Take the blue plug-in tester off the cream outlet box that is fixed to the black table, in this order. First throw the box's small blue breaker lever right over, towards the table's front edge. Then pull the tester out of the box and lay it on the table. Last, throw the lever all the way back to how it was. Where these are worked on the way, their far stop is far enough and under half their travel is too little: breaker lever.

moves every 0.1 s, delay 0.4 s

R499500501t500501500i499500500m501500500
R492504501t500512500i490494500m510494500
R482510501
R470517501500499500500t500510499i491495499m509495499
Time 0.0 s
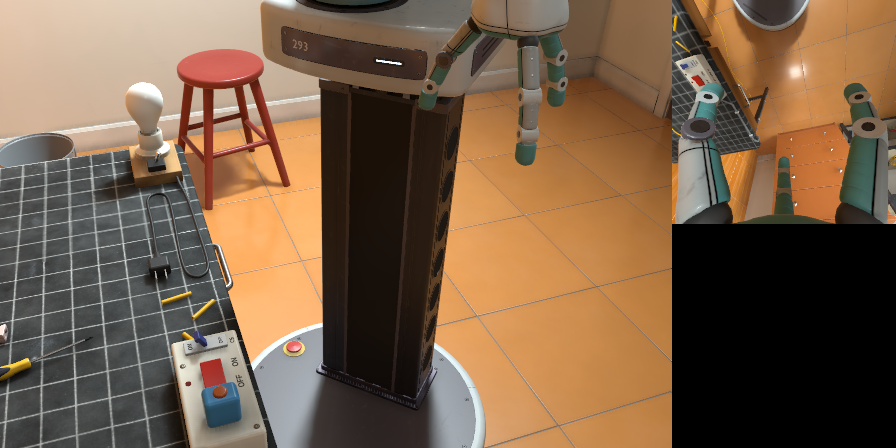C535 R536564388500600500590500456119t500431623i559534623m441534623e518471430

R460524501t500506499i491495499m509495499
R454527502500498500500t500506500i490494500m510494500
R452528503t500505500i489494500m511494500
R452528503500499500500t500506500i489494500m511494500
R453528502500499500500t500507500i490494500m510494500
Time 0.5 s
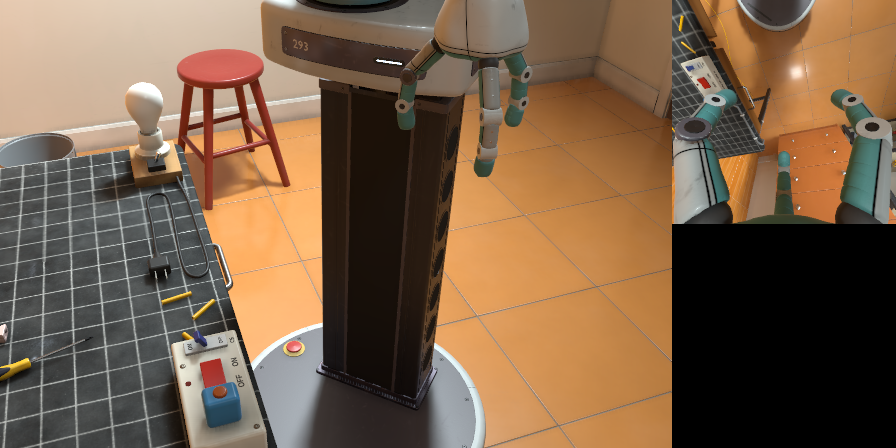C535 R524571389500600500590500456095t500445623i547527623m453527623e514472427

R453528502500498500500t500508500i491495500m509495500
R453528502t500509500i496498500m504498500
R453529503499499500500t500509500i496498500m504498500
R453529503499498500500t500504500i499499500m501499500
R453528503t500510499i485491496m515491496
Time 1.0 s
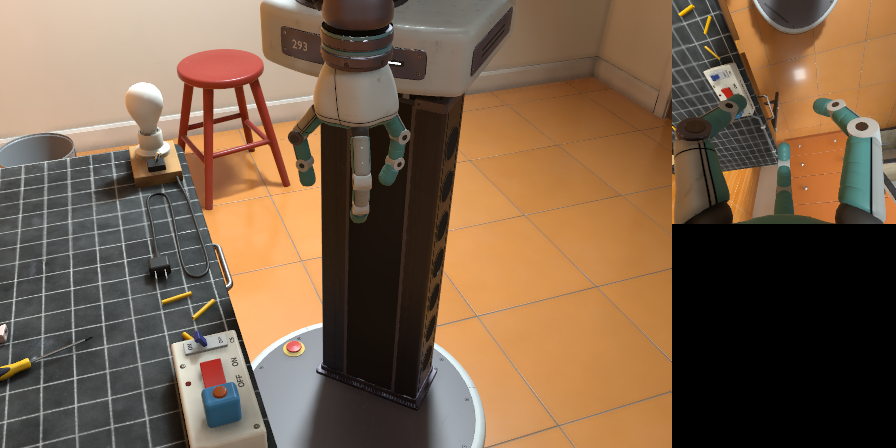C535 R499586390500600500591500459065t500455623i531518623m469518623e500479417

R454528503500499500500t500505500i499499500m501499500
R455529503500499500500t500503500i498499500m502499500
R457530502500498500500t500500501i506503501m494503501
R462529502
R468527502t500501500
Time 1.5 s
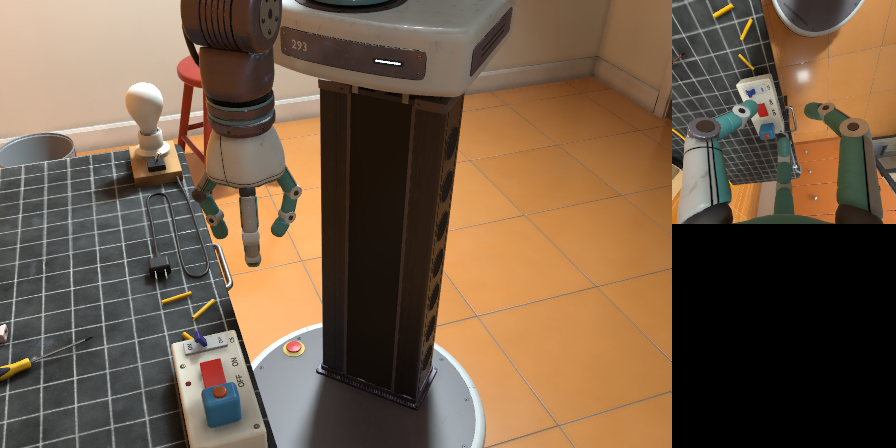C535 R474602391500600500592500462042t500468623i522513622m478513622e481492410

R478520502
R491513501
R498506501
R500502501
hold
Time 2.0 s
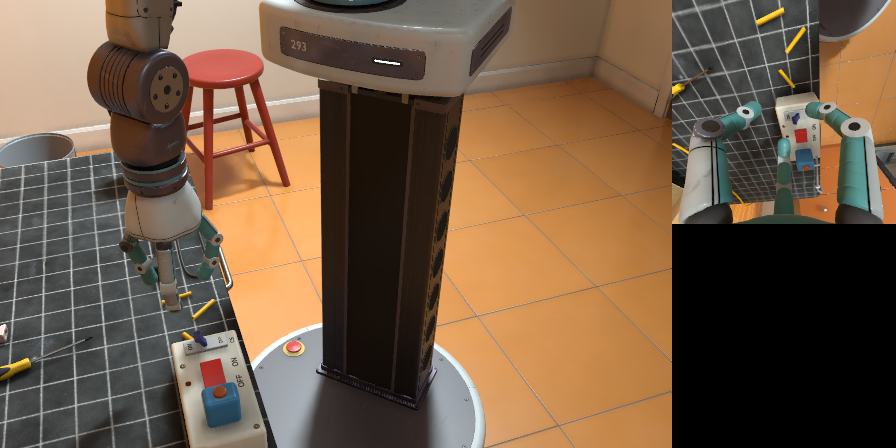C535 R456616391501600501593500463050t500468623i527516623m473516623e466506409

hold
hold
hold
hold
R500499501
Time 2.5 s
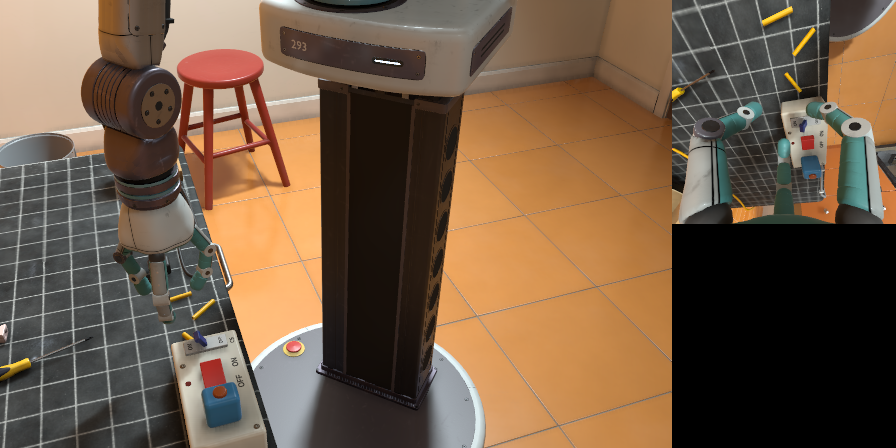C535 R455618391500600501593500463050t500469623i527516623m473516623e466508408

hold
hold
R500501501
R502508499
R503515498
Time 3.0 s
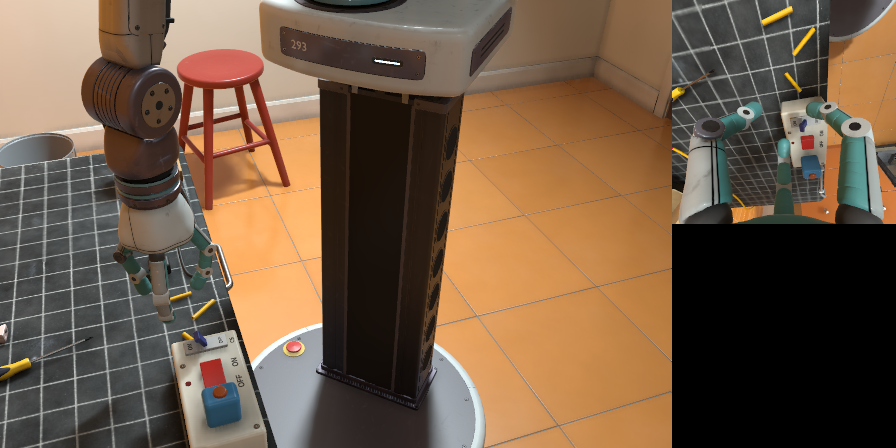C535 R456618391500600500593500463050t500469623i527516623m473516623e466508408

R503517499
R503514501
R505509503
R507504503
R509501504
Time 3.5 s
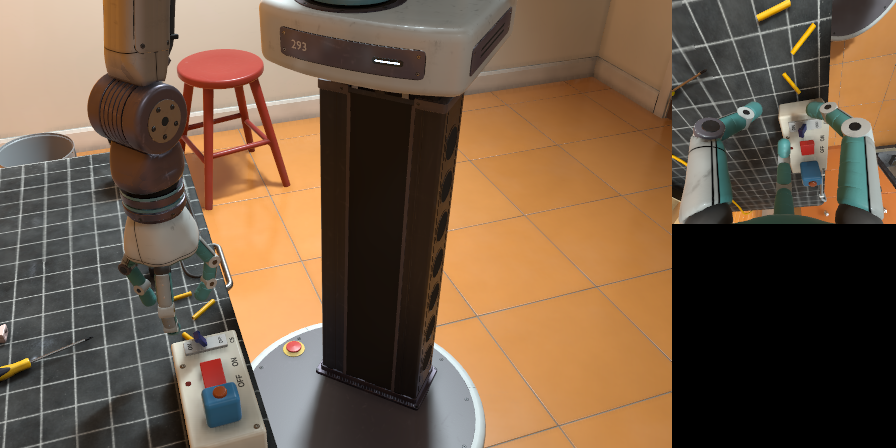C535 R457623390500600501593500463050t500469623i527516623m473516623e466512406

R510499505
R510499505
R511500505500499500500
R510499505
Rm502499500
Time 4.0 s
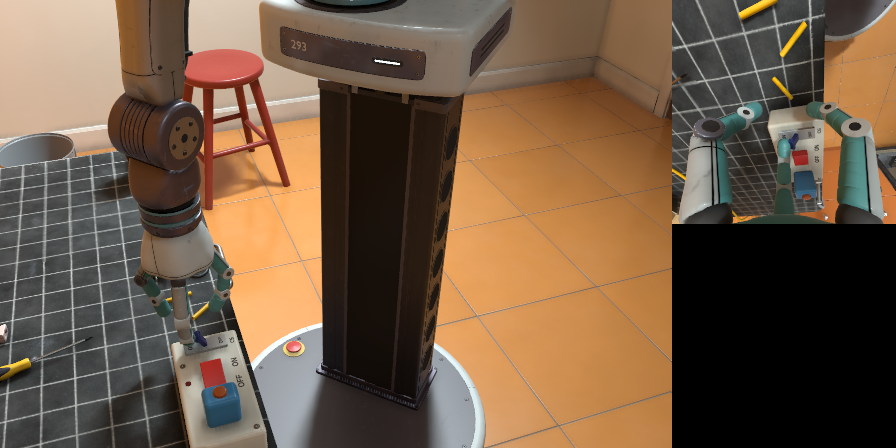C535 R460626391500600500593500463050t500469623i527516623m472516623e467514405

hold
hold
R500490501501496500500
R499480500501491500500m502499501
R500475494500487500500m501500500
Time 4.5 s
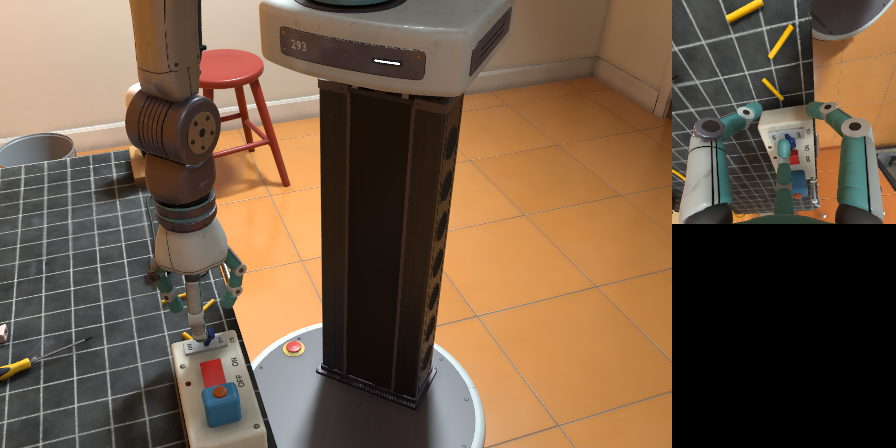C535 R463626392500600500593500463050t500469623i527516623m472516623e469513404

R501477487500485500500
R505485479500484500500
R508493472500483500500
R510498469500483500500
R511500468500483500500m499500500
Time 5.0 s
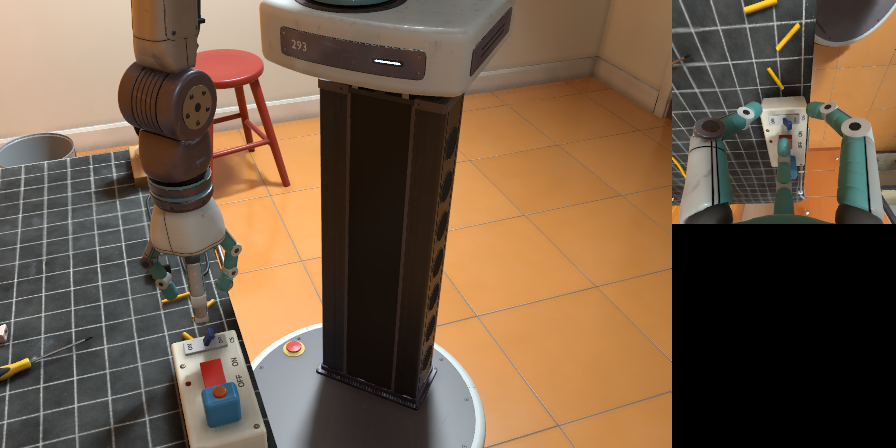C535 R463617389500600500598500480049t500469623i527516623m473515623e471506406

R511500468500483500500
R510500469500484500500
R510503470499484500500
R509508473499486500500
R505515483499491500500
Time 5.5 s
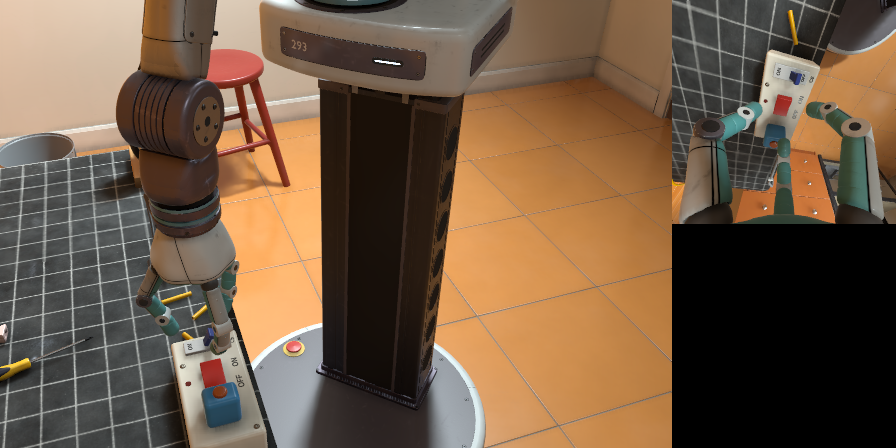C535 R469615372500600501599500512050t500469623i527516623m473516623e479510401

R502520494499496500500
R500519499
R500516501
R500509502
R499503501
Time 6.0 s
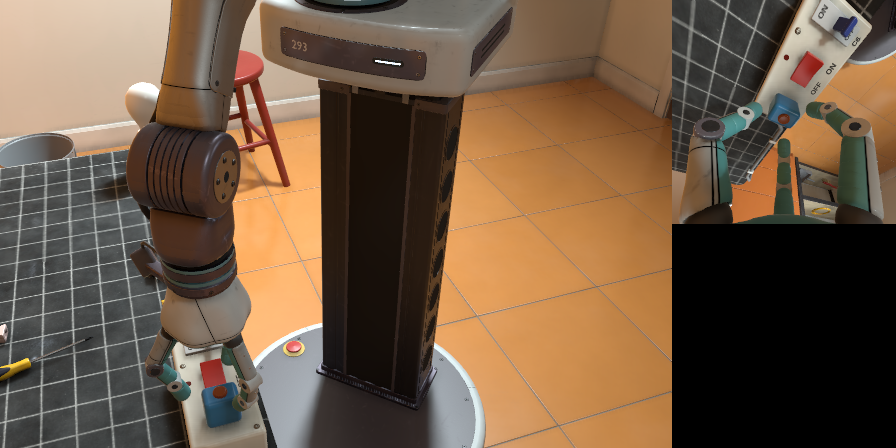C535 R473621361500600501595500532050t500469623i527516623m473516623e482521396

hold
hold
Rt500506500i496497500m505497500
Rt500512500i490494500m510494500
Rt500512500m510494500
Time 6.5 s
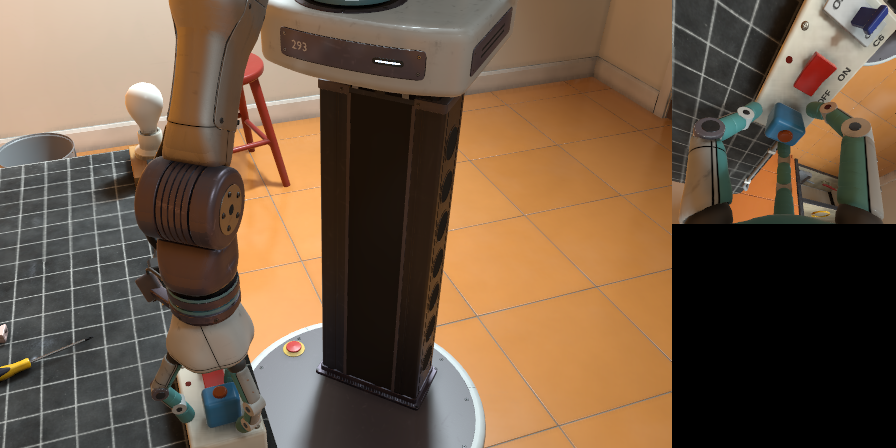C535 R473626360500600500595500532050t500469623i527516623m473516623e482525396

Rt500505500i491495500m509495500
Ri496498500m504498500
Rt500507497i493496497m507496497
Rt500521489i477487485m523486484
Rt500532480i466480470m535480469
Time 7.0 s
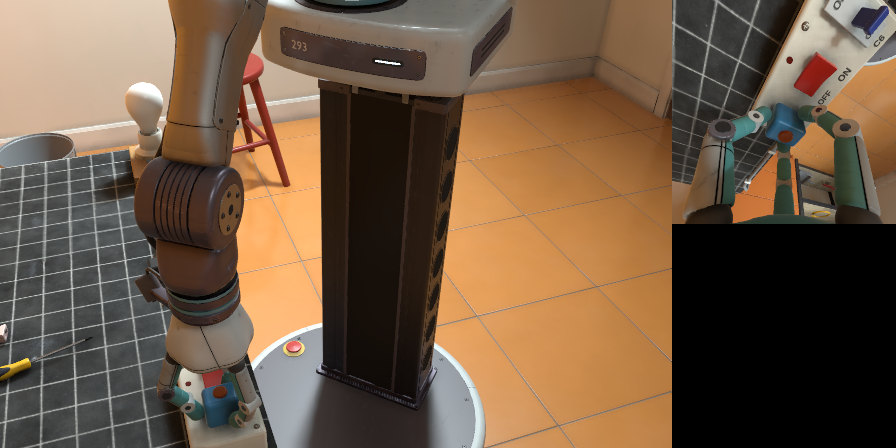C535 R473626360500600500595500532029t500479624i519511623m482511623e482525396

R500498502t500533477i463479465m537479464
R501495502m536479465
R501491502
R501487502t500530479
R501482502
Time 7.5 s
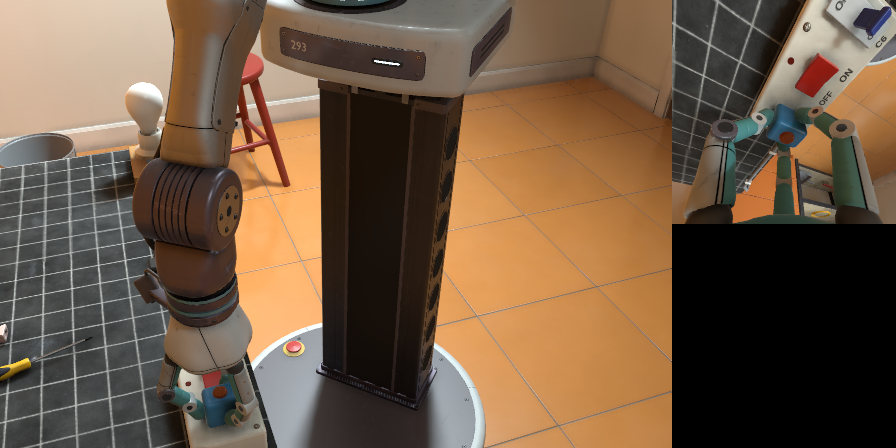C535 R472626360500600500595500532023t500483622i517510622m484509622e482525396

R501479502
R500481501
R499482500
R499482500
R499488501
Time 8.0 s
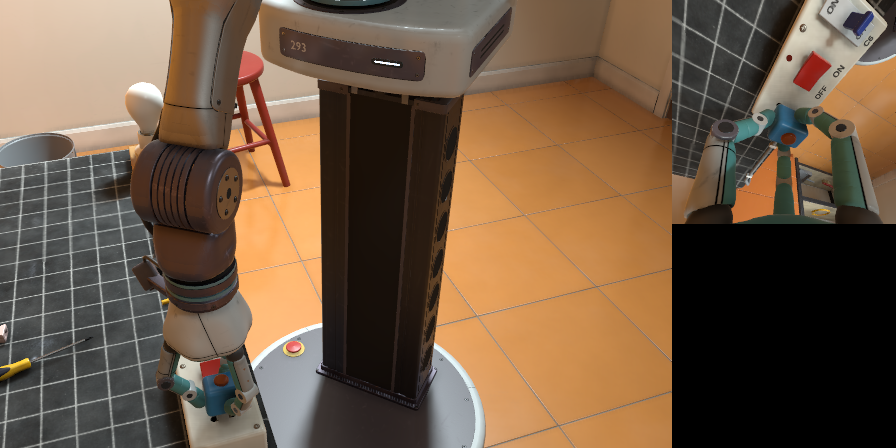C535 R473620361500600500595500532023t500484621i517510622m484509622e483519396

R500495502
hold
hold
R492500501495498501500
R484500502490495503500
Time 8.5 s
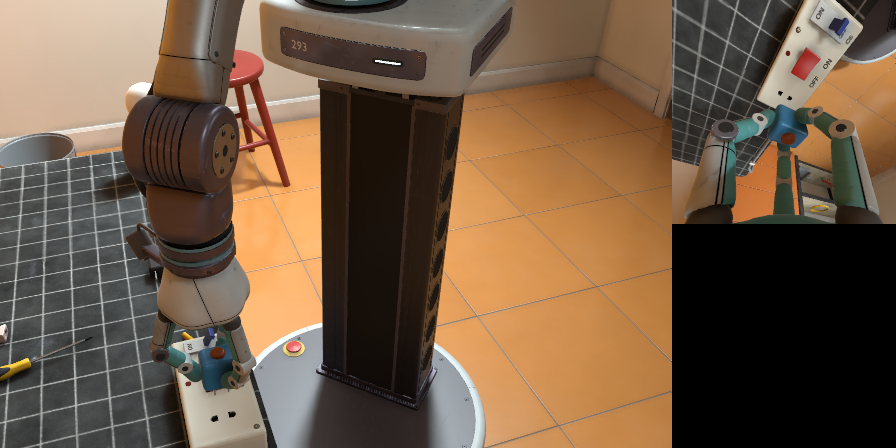C535 R473614361500600500595500532023t500484621i517510622m484509622e483514398

R480499503487494505500
R478499504485494507500
R477500504485493508500
R477501503486493509500
R477503503486494510500
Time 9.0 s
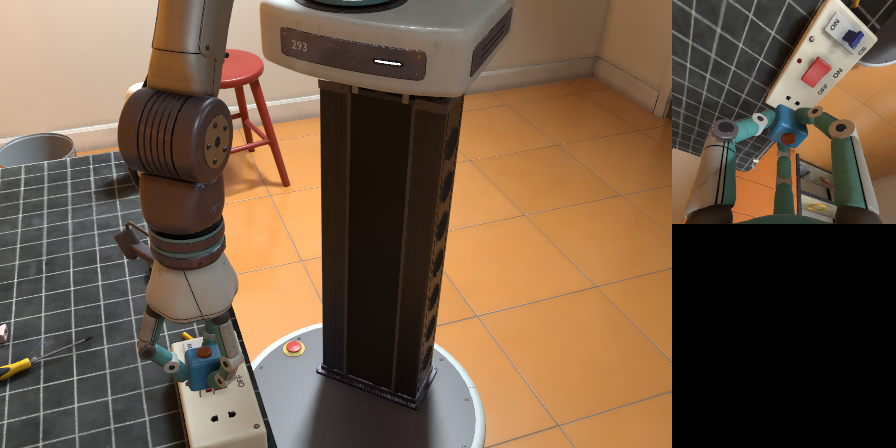C535 R467614361496599488593509537023t500484621i517510622m484509622e480511400

R476505504486494511500
R475506504487495512500
R476508504488495512500
R476510504489495513500
R475512503489496514500
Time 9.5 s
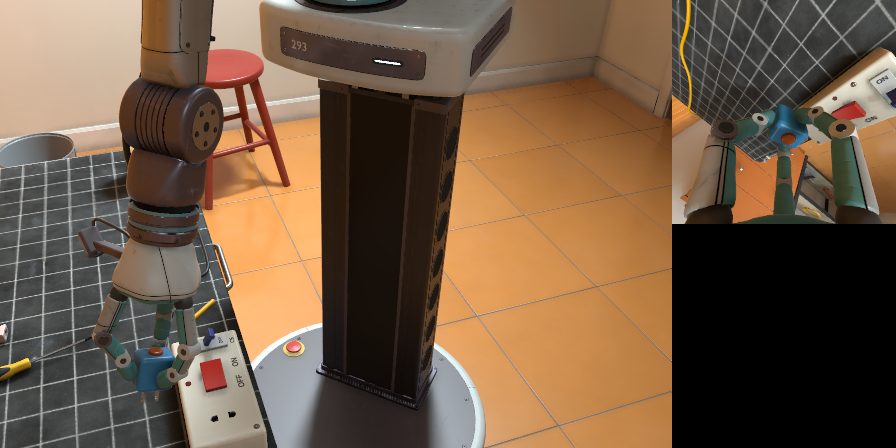C535 R455615361482590461584535542023t500484621i517510622m484509622e474510403

R475515503489496515500
R475517504490497515500t500529480i463480465m537480464
R475517504491497516500i463480465m537480464
R476518503491497516500i463480465m537480464
R480520503492498515500i463480465m537480464
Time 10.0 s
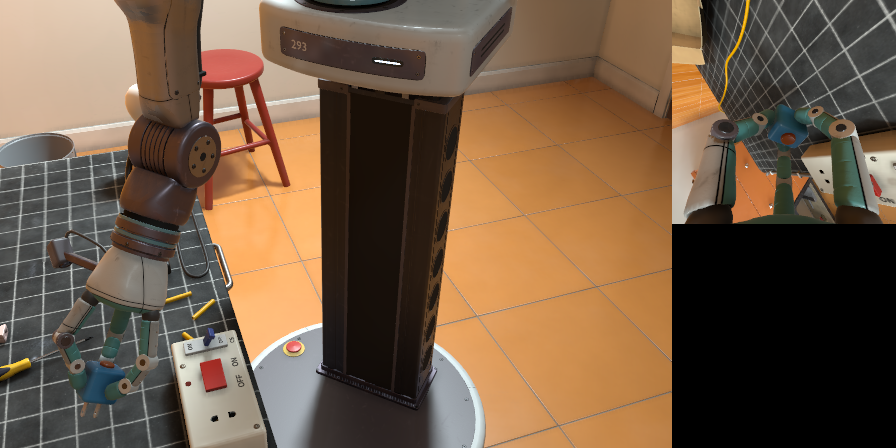C535 R442621361465573442568563539023t500484621i517510622m484509622e466523403

R485521503493499513500i463480465m537480464
R492518503495499509500i463480465m537480464
R498514502496499505500i463481465m537480464
Rt500529481i463481465m537480464
R500503502500500501500i463481465m537480464
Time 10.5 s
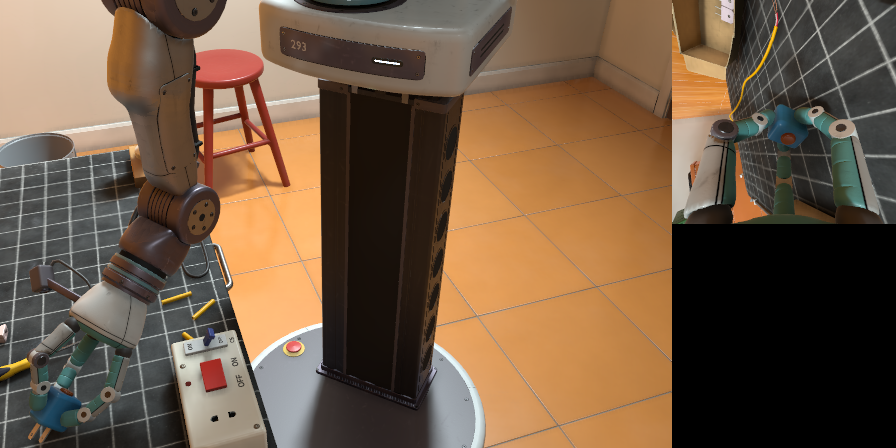C535 R431631362451552430546584530023t500484621i517510622m484509622e461544406

Ri463481465m537480464
Ri463481465m537480464
Rt500523487i469484477m531484476
R500502501t500508496i488494494m512494494
R500501501t500499500i501500500m499500500
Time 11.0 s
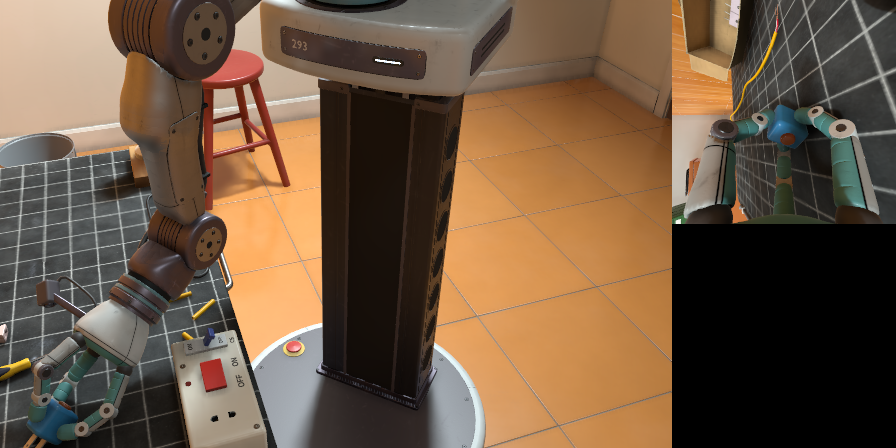C535 R430634362448546428540587527023t500483621i516509622m484509622e461551407

R499499500500500499500t500498500i502501500m498501500
R499497500t500496500i504502500m497502500
Rt500488500i509505500m491505500
Rt500488501i510506501m491505501
Rt500492501i506504501
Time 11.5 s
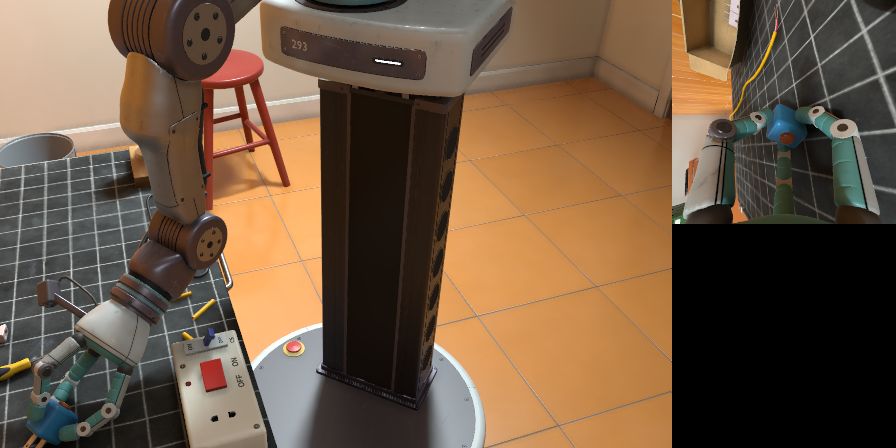C535 R430634362448547428541587528028t500481622i519511622m481511623e461551407

R500499501m497502501
Rm499500500
hold
R500498501500500499500
R502489502502502495500
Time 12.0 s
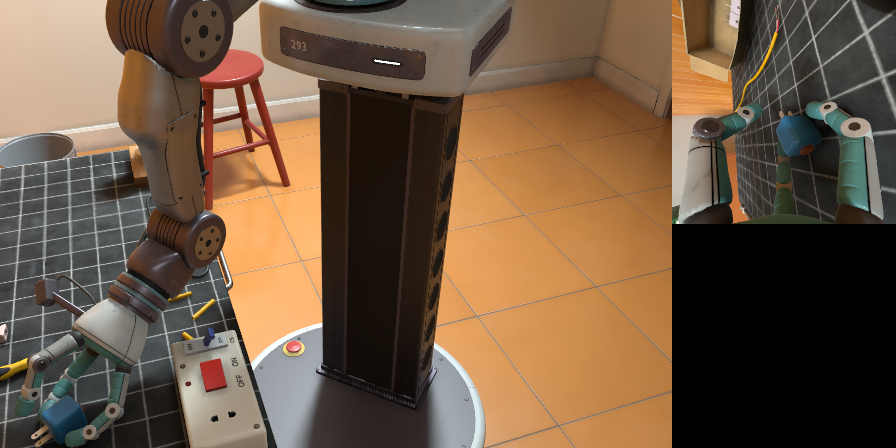C535 R430633362449547428541587528050t500468623i528516623m473516623e461550407

R504480504505503490500
R506476506506504486500
R509476509507505485500
R513480512507506484500
R517485514507506484500
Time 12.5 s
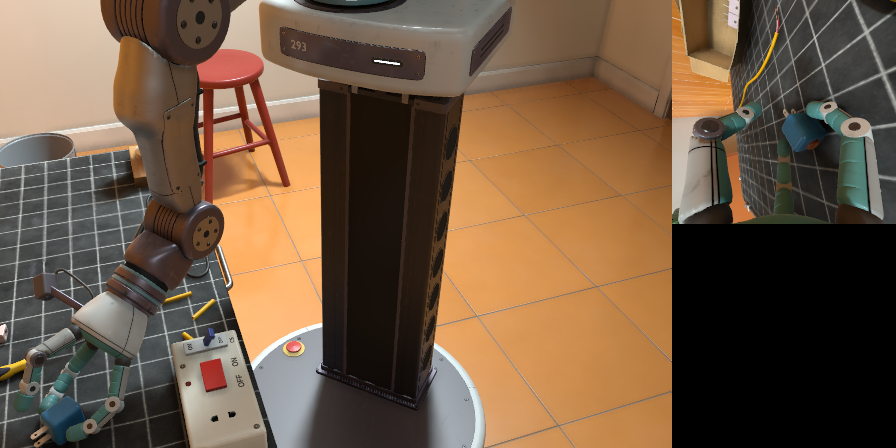C535 R431629363451553431548583530050t500468623i528516623m473516623e461542406

R519488516508506485500
R519491517508507485500
R519492517509508485500
R520493517509508486500
R520494517509508486500
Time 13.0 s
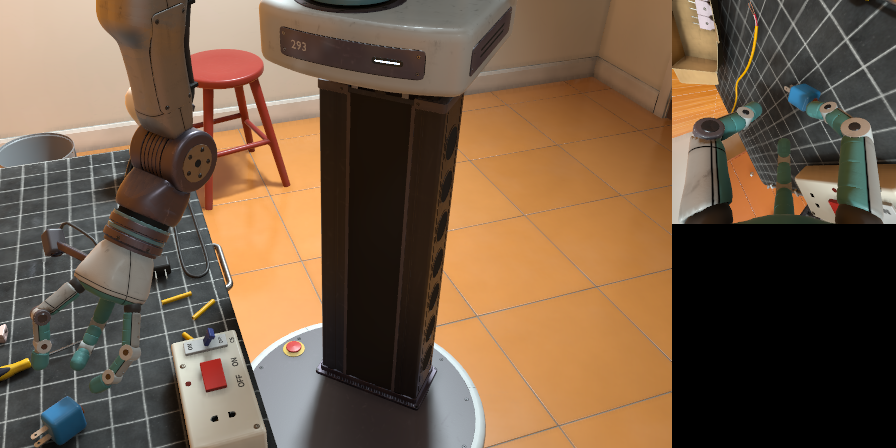C535 R439620370462574445572561533050t500468623i528516623m473516623e463521406

R520496517510508487500
R520497517511508487500
R519498516511509488500
R519499516511509489500
R520501516511509489500
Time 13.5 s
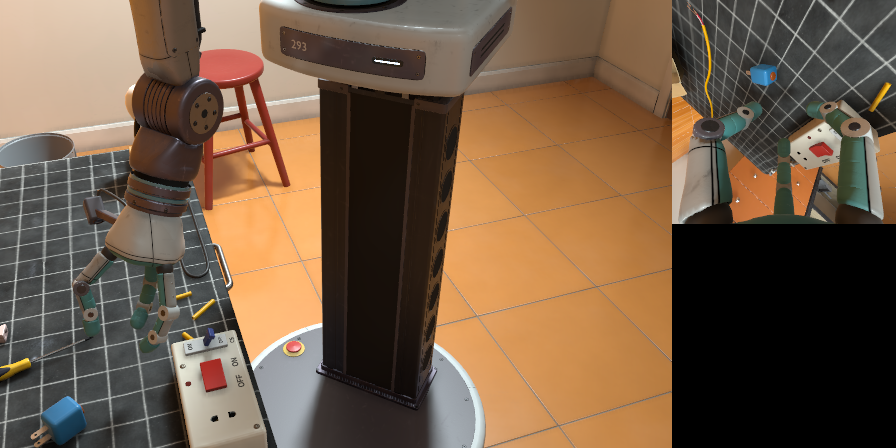C535 R450617379477590463590534528050t500468623i528516623m473516623e466509407

R520501516512510490500
R519501516512510491500
R516502514511509492500
R513502512510507494500
R508501508
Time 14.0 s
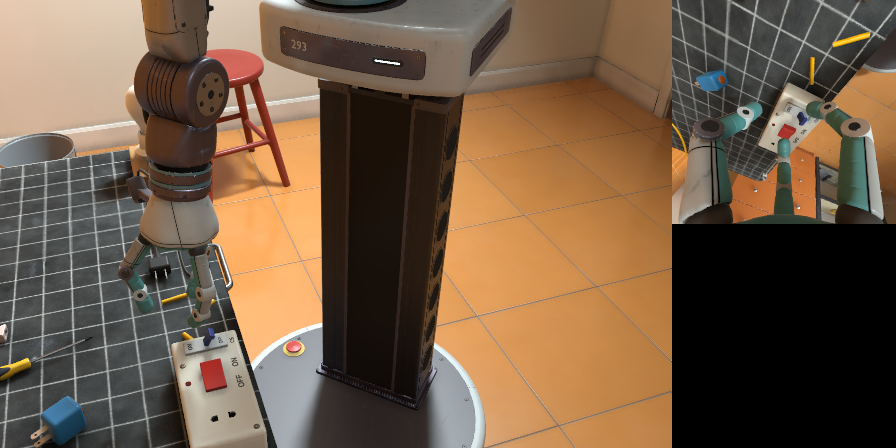C535 R461617389492599486598510516050t500468623i528516623m473516623e470505407

R502500503502501499500
R500499501
hold
R499501501
R499508501
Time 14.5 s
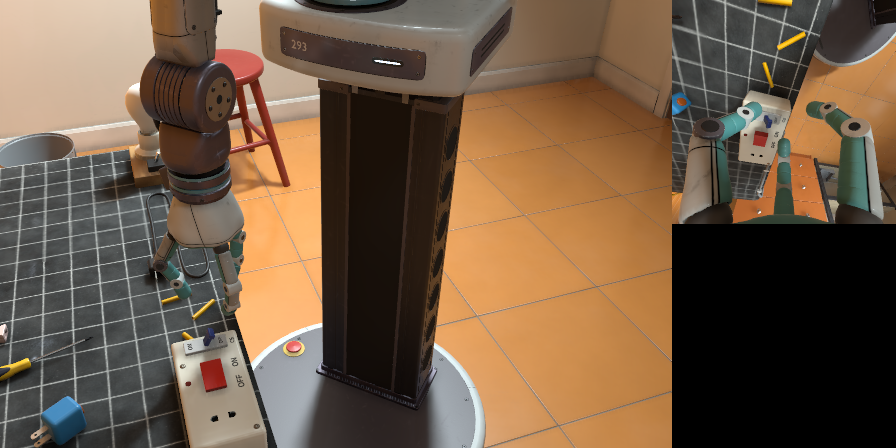C535 R467618394500600500600500506050t500468623i528516623m473516623e472506405

R499515501
R499517501
R497514500
R495509499
R492504499
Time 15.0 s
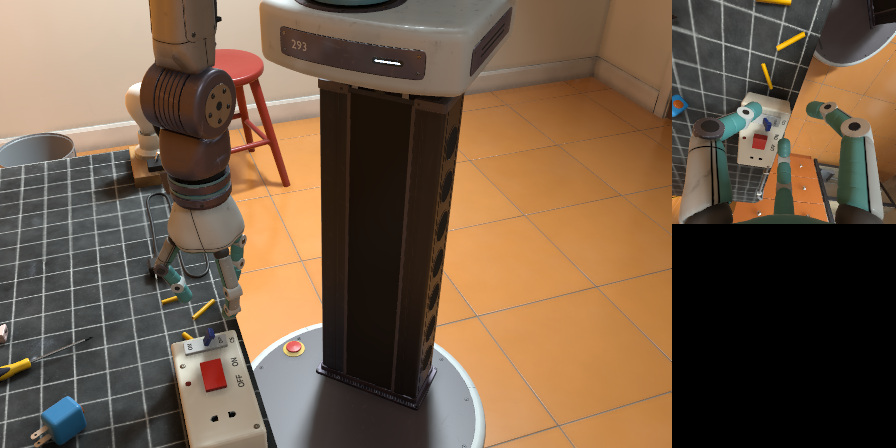C535 R467622394500600501600500506050t500468623i528516623m473516623e472509404

R490501499
R489499498
R490499497
R489499496
R490499496m503498499
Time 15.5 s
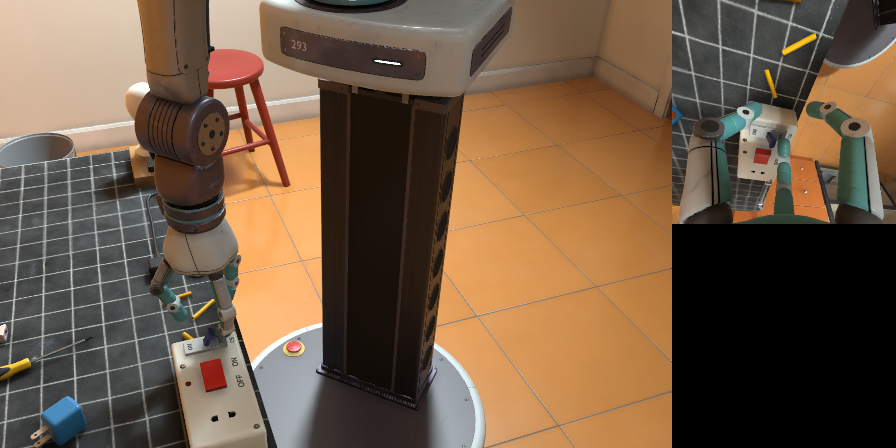C535 R464626393500600500600500506050t500468623i528516623m472516623e469513404

hold
Rm502499500
hold
R498499499
R499491500m502499500
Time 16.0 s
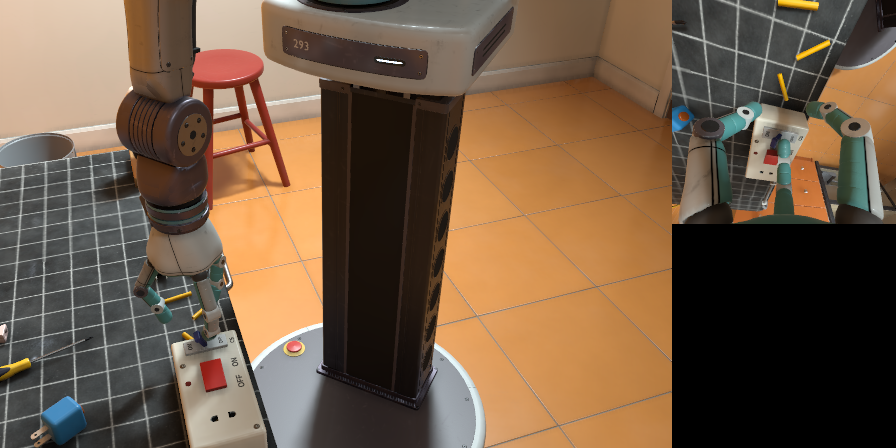C535 R461626392500600501600500507051t500468623i528516623m471517623e467514405

R501481500
R503471502
R504463502m499500500
R504458502
R503458502
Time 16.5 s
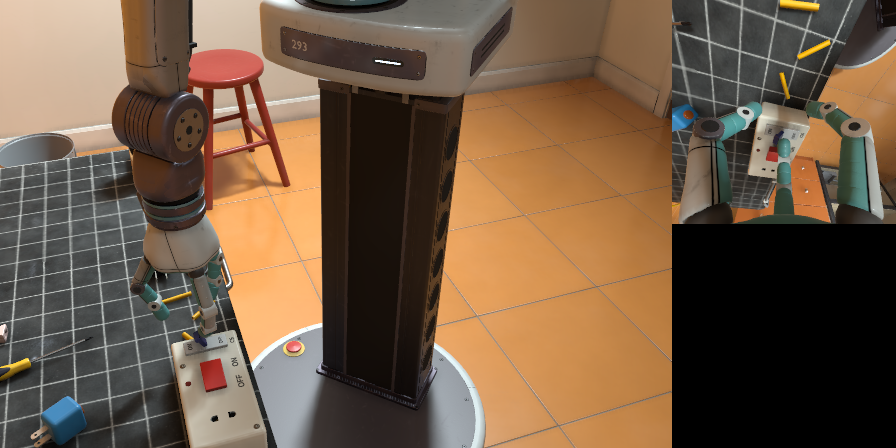C535 R461622391500600500600500506050t500468623i528516623m473516623e468510406

R502466503
R502475502
R501486501
hold
hold
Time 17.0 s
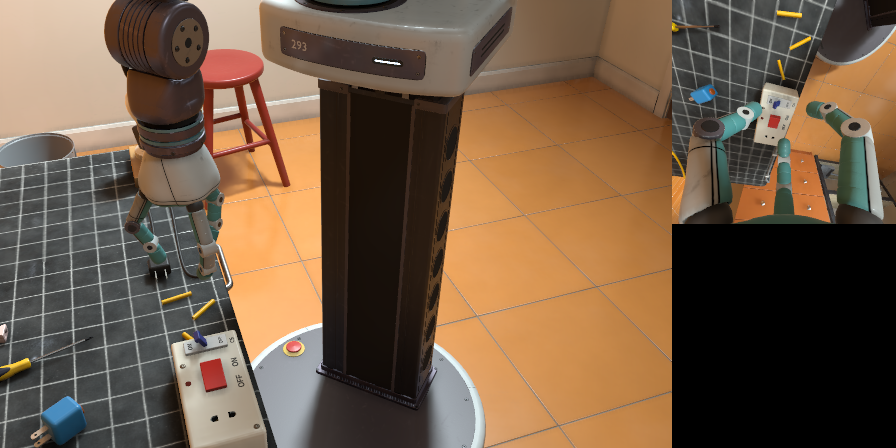C535 R463602392500600500600500506050t500468623i528516623m473516623e474492413

hold
hold
hold
hold
hold
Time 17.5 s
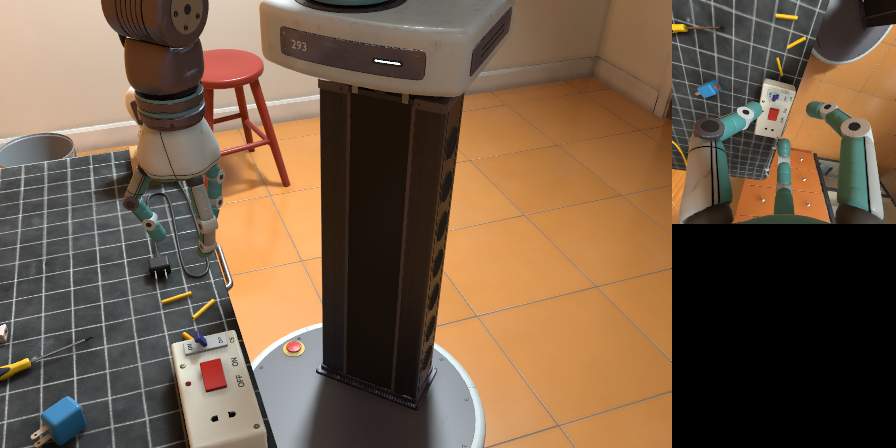C535 R463598392500600500600500506050t500468623i528516623m473516623e475490414

hold
hold
hold
hold
hold
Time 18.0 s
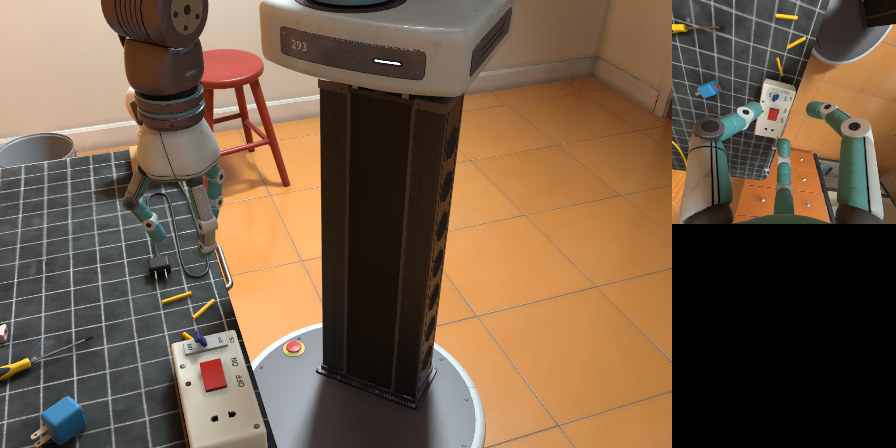C535 R463598392500600500600500506050t500468623i528516623m473516623e475490414

hold
hold
hold
hold
hold
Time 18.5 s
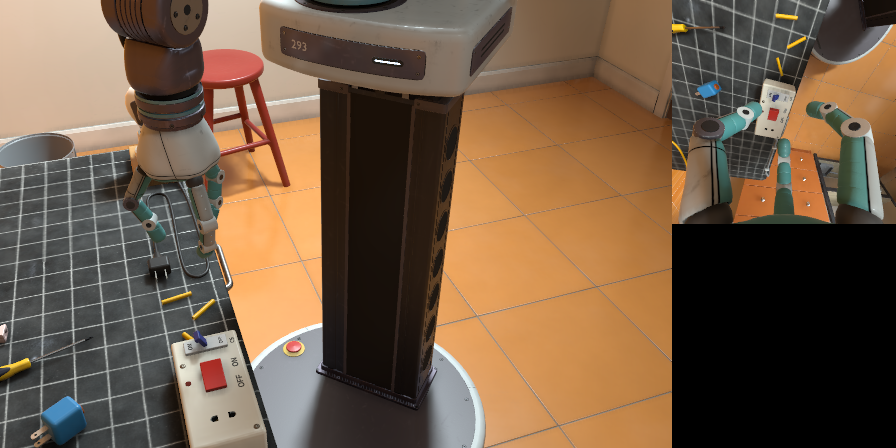C535 R463598392500600500600500506050t500468623i528516623m473516623e475490414

hold
hold
hold
hold
hold
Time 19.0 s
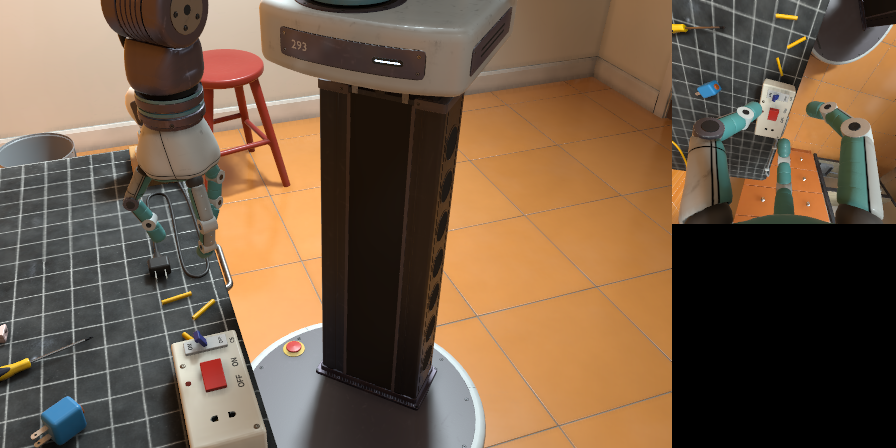C535 R463598392500600500600500506050t500468623i528516623m473516623e475490414

done
